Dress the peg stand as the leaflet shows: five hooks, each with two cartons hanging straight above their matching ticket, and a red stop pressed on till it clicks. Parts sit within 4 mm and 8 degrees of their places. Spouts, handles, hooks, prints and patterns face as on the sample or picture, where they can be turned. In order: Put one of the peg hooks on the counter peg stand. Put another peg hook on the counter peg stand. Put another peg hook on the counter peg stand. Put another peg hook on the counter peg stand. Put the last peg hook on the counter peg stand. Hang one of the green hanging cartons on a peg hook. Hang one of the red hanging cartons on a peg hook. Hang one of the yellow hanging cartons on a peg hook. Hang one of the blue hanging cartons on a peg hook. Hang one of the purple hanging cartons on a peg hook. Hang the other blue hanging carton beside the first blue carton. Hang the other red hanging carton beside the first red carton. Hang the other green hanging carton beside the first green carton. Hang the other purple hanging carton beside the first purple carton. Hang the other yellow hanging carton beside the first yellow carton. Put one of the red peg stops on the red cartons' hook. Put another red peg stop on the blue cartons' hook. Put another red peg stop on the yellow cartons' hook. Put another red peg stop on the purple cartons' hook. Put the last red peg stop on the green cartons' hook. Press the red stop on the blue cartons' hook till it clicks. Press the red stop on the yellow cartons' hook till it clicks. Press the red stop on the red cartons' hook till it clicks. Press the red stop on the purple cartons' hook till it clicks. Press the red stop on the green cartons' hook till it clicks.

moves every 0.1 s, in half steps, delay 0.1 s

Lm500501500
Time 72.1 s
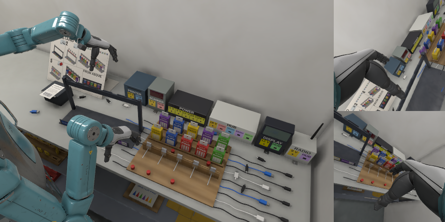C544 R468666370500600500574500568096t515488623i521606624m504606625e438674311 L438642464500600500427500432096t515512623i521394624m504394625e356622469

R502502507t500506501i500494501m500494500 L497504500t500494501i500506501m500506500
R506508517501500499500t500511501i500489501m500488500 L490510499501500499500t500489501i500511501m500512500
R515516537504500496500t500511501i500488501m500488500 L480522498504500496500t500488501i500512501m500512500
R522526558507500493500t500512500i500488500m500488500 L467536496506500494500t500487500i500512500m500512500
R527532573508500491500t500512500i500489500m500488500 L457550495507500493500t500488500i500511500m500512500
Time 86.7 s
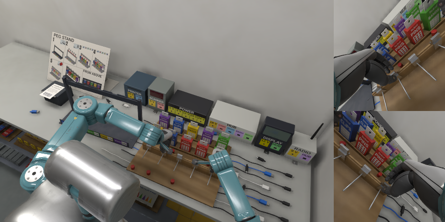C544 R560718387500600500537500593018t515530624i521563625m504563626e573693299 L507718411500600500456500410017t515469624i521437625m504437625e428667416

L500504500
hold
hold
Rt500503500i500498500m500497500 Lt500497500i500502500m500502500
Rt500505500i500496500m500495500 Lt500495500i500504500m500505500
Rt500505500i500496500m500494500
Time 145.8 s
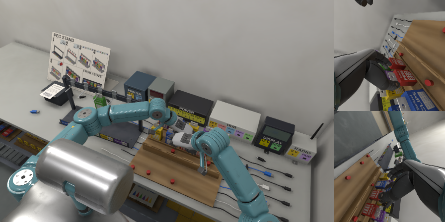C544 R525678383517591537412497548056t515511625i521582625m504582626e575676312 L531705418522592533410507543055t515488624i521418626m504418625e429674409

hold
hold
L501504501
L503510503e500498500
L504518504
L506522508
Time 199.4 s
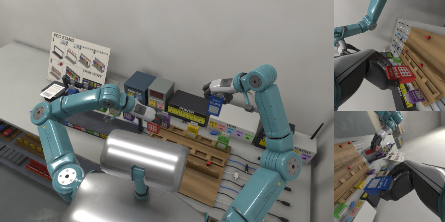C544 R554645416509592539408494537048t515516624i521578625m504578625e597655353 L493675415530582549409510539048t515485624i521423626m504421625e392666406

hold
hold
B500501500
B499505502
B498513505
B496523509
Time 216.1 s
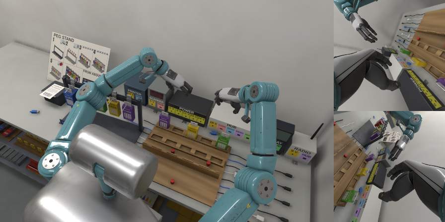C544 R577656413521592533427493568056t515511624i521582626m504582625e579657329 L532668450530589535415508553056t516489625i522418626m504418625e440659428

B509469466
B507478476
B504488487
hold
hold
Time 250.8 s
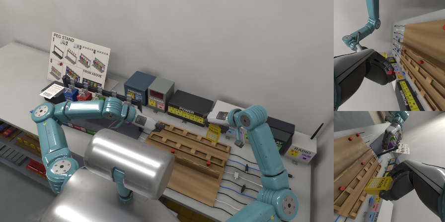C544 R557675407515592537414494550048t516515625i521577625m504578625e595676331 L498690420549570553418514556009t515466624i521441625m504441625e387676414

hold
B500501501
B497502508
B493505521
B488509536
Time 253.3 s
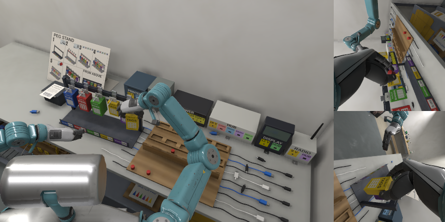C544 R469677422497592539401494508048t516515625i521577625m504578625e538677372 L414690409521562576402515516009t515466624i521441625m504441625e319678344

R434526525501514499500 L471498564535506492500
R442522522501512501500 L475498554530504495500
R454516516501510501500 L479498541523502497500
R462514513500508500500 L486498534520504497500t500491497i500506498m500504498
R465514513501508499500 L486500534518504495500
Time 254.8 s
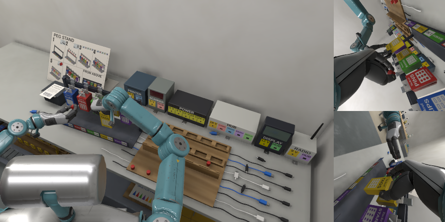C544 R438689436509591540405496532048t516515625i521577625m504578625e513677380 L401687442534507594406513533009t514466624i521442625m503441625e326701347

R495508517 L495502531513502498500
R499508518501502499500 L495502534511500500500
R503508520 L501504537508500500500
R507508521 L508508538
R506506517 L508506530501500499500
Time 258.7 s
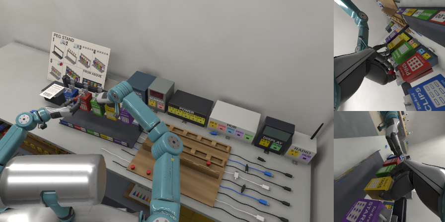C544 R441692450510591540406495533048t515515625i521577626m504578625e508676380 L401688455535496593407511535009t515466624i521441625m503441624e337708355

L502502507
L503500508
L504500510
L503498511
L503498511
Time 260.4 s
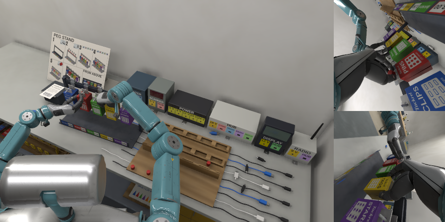C544 R441692450510591540406495533051t515513625i521579626m504579626e508676380 L403688459535495593407510536012t515467624i521440625m504440625e341708358

Rt500498500i500502500m500503500 Lt500502500i500498500m500497500
Rt500497500i500503500m500503500 Lt500505500i500495500m500495500
Rt500498500 Lm500495500
Rt500499500
hold
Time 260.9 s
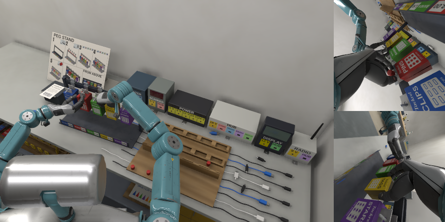C544 R441692450510591540406495533057t515511625i521582626m504582625e508676380 L402688459535495593407510536022t515472624i521435625m503434625e341708359

Li500499500
R499496496t500501500 L498500493e490496496
R497490492 L495500485
R494476483 L490500468
R492464473497500500500 L488500452496500501500
R504454465496500501500 L495498436487498504500
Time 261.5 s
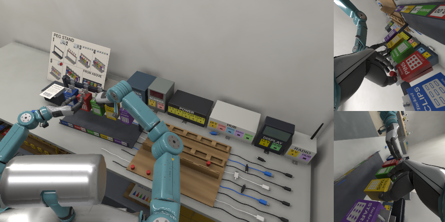C544 R441689447510591540406495533056t515511625i521582626m504582625e508674380 L401688454535496594407510535023t515472624i521434625m503434625e335707354

R521454461493498502500e525474497 L507498426477498506500e434448456
R555466464486494500500 L521498423469498506500e434418464
R584478465479490502500 L528498425463496509500e444402474
R604488470475490503500 L531500425461496509500e460402481
R608492471475490503500 L531498425459496508500
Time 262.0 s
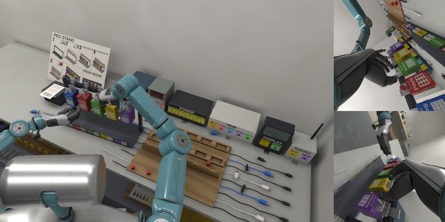C544 R453680437506595529404498529056t515511625i521582626m504583625e521671378 L405688435531521593405512530023t515472624i521434625m503434625e320687345

R597492474477490503500 L528500425459496508500
R582494479480492503500 L530500426459496508500
R552498486487496502500 L530500429459496508500
R525500494493498499500 L530500432461496509500
L526500439465496508500
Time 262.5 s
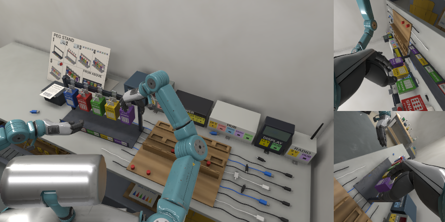C544 R473679431502599514403499523056t515511625i521582626m504583625e530672376 L412689415525554580403513521023t515472624i521434625m503434625e319676345

L520502450472496506500
R500500500 L512500470483498503500
L507500487493500502500
hold
hold
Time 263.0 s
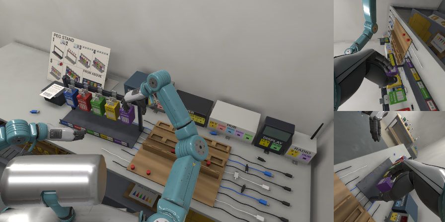C544 R474678431503599513402500522056t515511625i521582626m504583625e530671376 L416690405521568570402512517023t515472624i521434625m503434625e320674347

hold
B501501496
B503506484
B507513468
B511520453
B513524442
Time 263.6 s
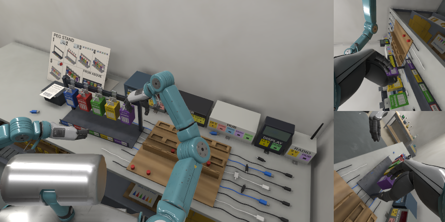C544 R480678431504599513404500529056t515511625i521582626m504583625e533671371 L421690409525568569404512523023t515472624i521434625m503434625e321674360

B515526435
B515527432
B515527434
B513524441
B510519452
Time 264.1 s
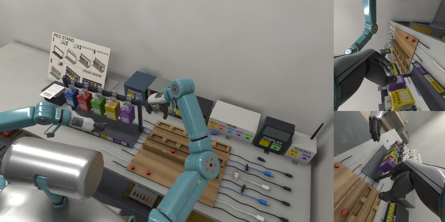C544 R502678426507599512414500551056t515511625i521582626m504583625e539671355 L439690420541568560412513546023t515472624i521434625m503434625e331674397

L501498499 B507513466
B504507483
hold
hold
hold
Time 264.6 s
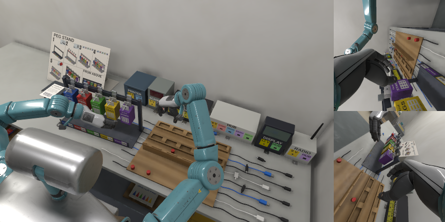C544 R509678424508599511419500558056t515511625i521582626m504583625e540671351 L446690423546568556416513553023t515472624i521434625m503434625e335674406

hold
hold
R501506499t500502500i500497500m500496500 L506504494497500503500t500498500i500502500m501502500
R503512497499500501500t500508500i500491500m500491500 L513510487490498507500t501496499m501500500
R507524496t500511500i500488500m500488500 L525518477482498513500t500498500m500501500
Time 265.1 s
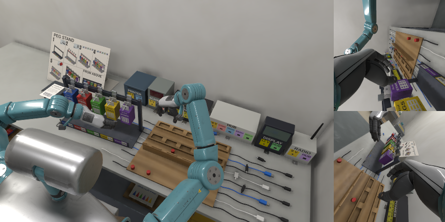C544 R509679423508599511419500558053t515512625i521581626m504581625e540672351 L447690421545570555416512553021t515472624i521435625m504435625e337673407

R511536494496498501500t500511500i500488500m500488500 L535526467475496517500t500498499
R514550491494498503500t500511500i500494500m500489500 L542532460472496520500t501495499i500503499m500502500
R515558490493498504500t500504500i500494500m500494500 L543534458471496522500t500501500i500501500m500499500
R517562488493496504500t500505500i500495500m500497500 L543534458469496523500t500498500i500502500m501500500
R520564488493496504500t500503499i500496499m500498499 L543534458469496523500t500495499i499504499m500502500
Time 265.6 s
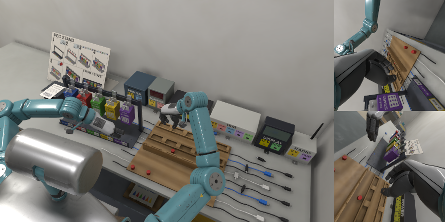C544 R512691421505600507418500557025t515526625i521567626m504565626e543681347 L456699411530588538413509548017t515468624i521437625m504435625e354672415

R517564488493498504500t500508498i500495499m500497499 L545536457471496522500t501492498i499506498m500503499e572496520
R517564488493498504500t500502500i500499500m500499500 L543536458471496522500t500503501i500498501m500501501e574498516
R514560488494498503500m500501500 L543536458469496523500m500499501e572502512
R513556493496498504500 L542538460469496520500
R508548494497498503500i500501500m500501500 L536540465475496517500i500498500
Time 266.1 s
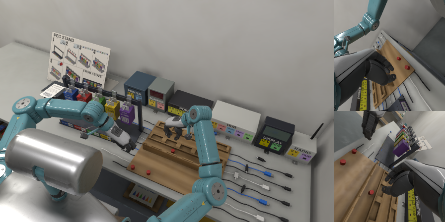C544 R517708418501600501417500555018t515530625i521563625m504564625e545689343 L467709399509599512410503542016t515468624i521437626m504436626e374672419

R506542497 L528544474480498514500
R504530499 L517544486489498509500t500501500
R501522499 L506542494
R499514499 L501532499499500499500
R500508500 L500520500
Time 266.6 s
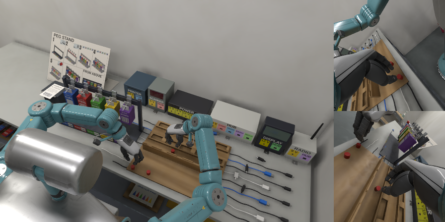C544 R518716417500600500416500554019t515530625i521564625m504564625e546694341 L471720394499600500409499541018t515470624i521436625m504436626e380678419

R500504500 L500510500
hold
hold
hold
R501504501 L500502500
R500510500 L500506500
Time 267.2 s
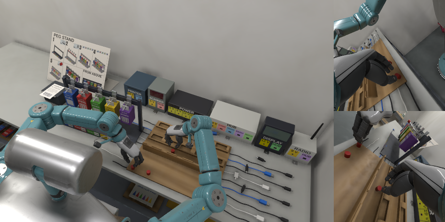C544 R518717417500600500416500555019t515530625i521564625m504564625e545694341 L471722394500600500409500541018t515470624i521436625m504436626e380679419

R500520500 L500512500
R501526499 L500516500
R501530499499500501500 L499518499
R500530500 L499520499
R500528500 L500522500
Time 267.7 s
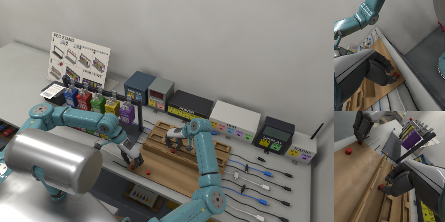C544 R518723417500600500416500554019t515530625i521564625m504564625e545697340 L471725394500600500409500541018t515470624i521436625m504436626e380681418

R500526500 L500520500e500502500
R500522500 L500516500
R500520500 L500512500
R500516500 L500510500
R500510500 L500506500
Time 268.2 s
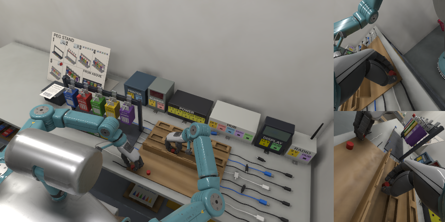C544 R518730417500600500416500554019t515530625i521564625m504564625e545700339 L471730394500600500409500541018t515470624i521436625m504436626e380682418

hold
hold
hold
Rt500506500i500495500m500495500 Lt500495500i500505500m500506500
hold
Rt500506500i500495500m500495500 Lt500495500i500505500m500506500
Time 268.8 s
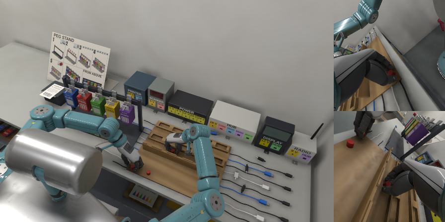C544 R518730417500600500416500554013t515533625i521561626m504561625e545700339 L471731394500600500409500541012t515467624i521439626m504440626e380683418

Rt500501499i500496500 Lt500501500i500504500m500501500
Rt500505498i500497499m500499499 L500500500501500501500t500496499i500503499m500502499
Rt500510497i499495498m500498499 Lt501491497i500504498m500503498
Rt501513496i499494497 Lt501488496i500505498
Rm500497499 Lm500503498
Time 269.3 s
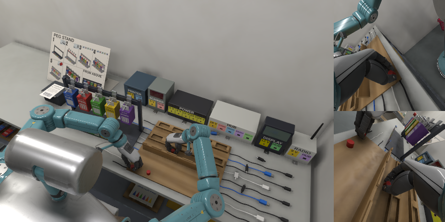C544 R518730417500600500416500554010t515535624i521559625m504560625e545700339 L471731394499600500409499541009t516466624i521441625m504441625e380682418

Rm501496498 Li499506498m500504498
Rt501510497
Ri500493498 Li499507498
hold
hold
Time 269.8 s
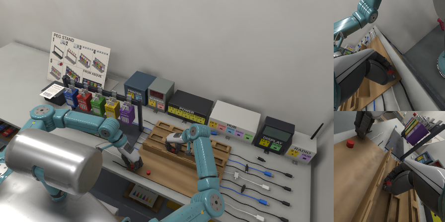C544 R518730417500600500416500554009t515536624i522559625m504560625e545700339 L471731394499600500409499541009t516465624i521441625m504441625e380682418

R500494500 L500494500
R500486500 L500486500
R500472500 L500472500
R500456500e506474506 L500456500
R499434499501500499500 L499434504501500499500
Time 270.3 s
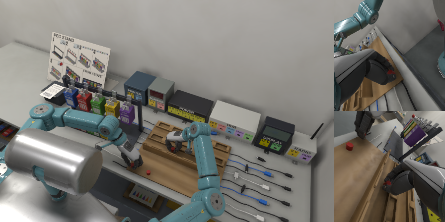C544 R518725417500600500416500554009t515536624i522559625m504560625e545697340 L471725394500600500409499541009t516465624i521441625m504441625e380680419

R497418500503500497500 L496418510503500497500
R492416500510502493500 L489416523510502493500
R489420500518504487500 L481420540518504487500t499491498
R486428500525504483500 L473428557524504481500e448468497
R480436500531504480500 L467436568529504478500
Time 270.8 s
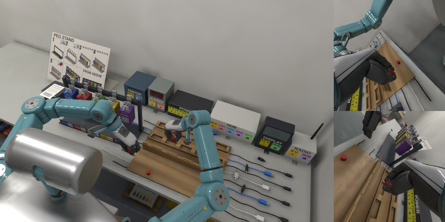C544 R516704417509599512417501556009t515536624i522559625m504560625e548689340 L468704402509599512410503543009t515466624i521442625m504441625e373670419

R479440502532506478500 L464442571532504475500
R480442500532506478500 L466442573532504475500
R480442500532504478500 L466442573532504478500
R480442500534504477500 L466442573532504478500
R479442502534506477500 L466444573534504477500
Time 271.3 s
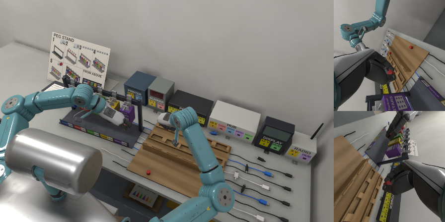C544 R511687419530587540420500560009t515536624i522559625m504560625e550684338 L460688423531587539413509548009t515466624i521442625m504441625e357669416

R479444502532506478500 L466446573531504477500
R483450503528504483500 L470452566528504480500
R487462502522502485500 L477460553524504484500
R492476500513502490500 L486476531515502490500
R496490501506502494500 L493488516
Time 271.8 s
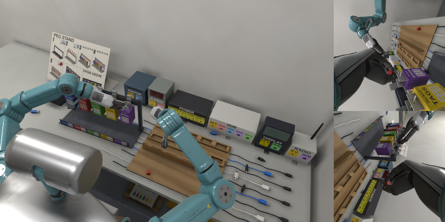C544 R508675420544570556422499563009t515536624i522559625m504560625e549680340 L453676438546570555416512554009t515466624i521442625m504441625e348671413

L497496506503500497500
R500500500 Le494494497
hold
hold
B500500501
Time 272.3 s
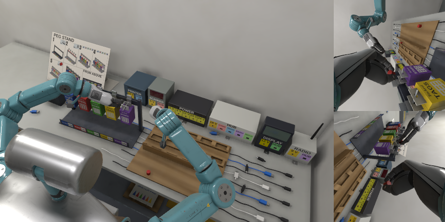C544 R508675420545569556423499564009t515536624i522559625m504560625e549680340 L453675439546568556417512554009t515466624i521442625m504441625e347670412

B499499509
B497497524
B495496540
B493495553
B492494562
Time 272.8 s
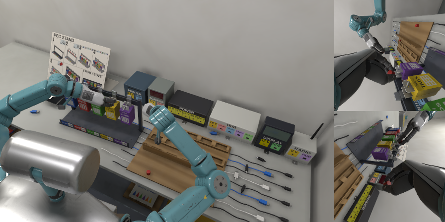C544 R494675426539570561416499555009t515536624i522559625m504560625e544680351 L438675439540568561411512544009t515466624i521442625m504441625e336670401

B491493568
B491493568
Rt502509497m500495498 B492494563
B494495554
B495496541
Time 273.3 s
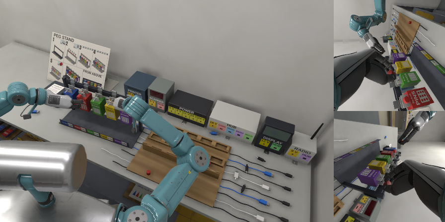C544 R462675434523570568406499533009t516535624i522559625m504560625e529680374 L404675433524568569403512522009t515466624i521442625m504441625e315670371

Lt501490497m501504499 B497497525
B499499510
hold
hold
hold
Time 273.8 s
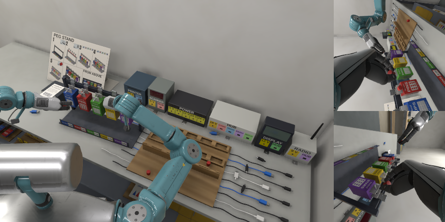C544 R456675435520569569404499528009t517535624i522559625m504559625e526680377 L399675431521568570402512517009t515466624i521442625m504441626e312670365

hold
hold
R496502499504500499500 L496502504504500499500
R490506499510502498500 L490506510510502498500
R480512498520504497500 L483512517518502495500
R473518496528504494500t500510498 L478518526527504492500
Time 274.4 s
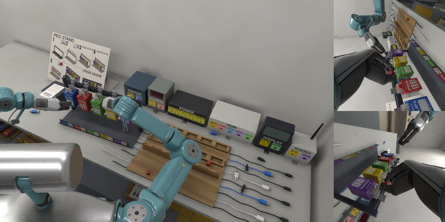C544 R455676435522564574405498530009t517535624i522559625m504559625e525681377 L397676433523563574403513519009t515466624i521442625m504441626e310673364

R469520495532504492500 L472522532532504492500
R466522495535504492500 L469522534535504492500
R465522496535504492500 L469522534537506491500
R465522496535504492500 L469522534535506490500
R467522496537504494500 L471524536534504491500
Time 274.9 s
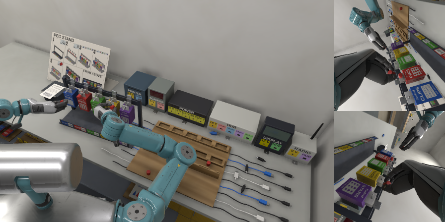C544 R446680434529536589406495533009t516535625i522559625m504559625e521689379 L390681443531535588405514528009t515466624i521442625m504441626e306684358

R467522496537506494500 L470524537535504492500
R466522498535506492500 L470522537538504492500
R467522499535504492500 L470522537537504491500
R475520506532504492500 L477522539531502494500
R485518513527504495500 L484520540527502495500e538556512
